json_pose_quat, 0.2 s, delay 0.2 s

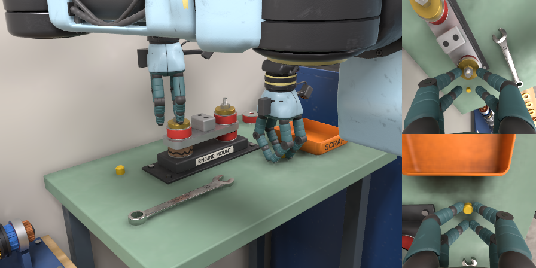R 385 -106 15, 0 0 -100, -100 1 0, 11, tips 19 -15 131, 19 12 131, -19 7 130, -19 -7 130. L 501 73 114, 0 0 -100, -87 50 0, 24, tips 19 20 131, 19 -20 131, -19 -20 131, -19 20 131. Base. Camera -119 495 346, 73 -59 -35, -64 -77 -4
{"right": {"position": [0.385, -0.106, 0.015], "rotation": [0.001, 0.705, -0.710, 0.001], "gripper": 0.011, "thumb": [0.019, -0.015, 0.131], "index": [0.019, 0.012, 0.131], "middle": [-0.019, 0.007, 0.130], "ring": [-0.019, -0.007, 0.130]}, "left": {"position": [0.501, 0.073, 0.114], "rotation": [0.000, -0.499, 0.867, 0.000], "gripper": 0.024, "thumb": [0.019, 0.020, 0.131], "index": [0.019, -0.020, 0.131], "middle": [-0.019, -0.020, 0.131], "ring": [-0.019, 0.020, 0.131]}, "base": [0.000, 0.000, 0.000]}

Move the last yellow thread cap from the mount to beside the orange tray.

{"right": {"position": [0.385, -0.106, 0.014], "rotation": [0.000, 0.705, -0.710, 0.000], "gripper": 0.000, "thumb": [0.019, -0.014, 0.130], "index": [0.019, 0.010, 0.130], "middle": [-0.019, 0.005, 0.129], "ring": [-0.019, -0.005, 0.130]}, "left": {"position": [0.502, 0.074, 0.112], "rotation": [0.000, -0.505, 0.863, 0.000], "gripper": 0.015, "thumb": [0.019, 0.015, 0.131], "index": [0.019, -0.015, 0.131], "middle": [-0.019, -0.015, 0.131], "ring": [-0.019, 0.015, 0.131]}}
